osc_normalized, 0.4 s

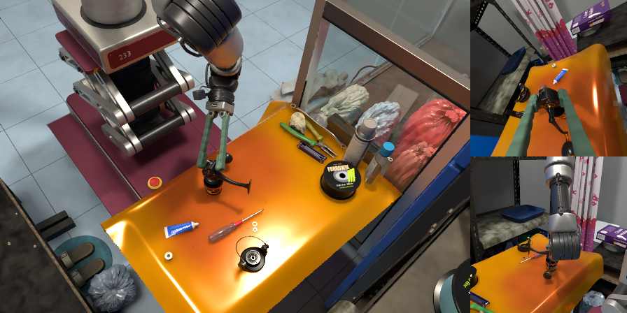R 464 -17 111, 56 -64 -53, -82 -39 -41, 41. Camera 898 -342 909, -42 40 -82, 64 77 4

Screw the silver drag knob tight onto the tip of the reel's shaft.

[0.006, 0.020, -0.001, -0.008, 0.002, -0.435, 0.34]
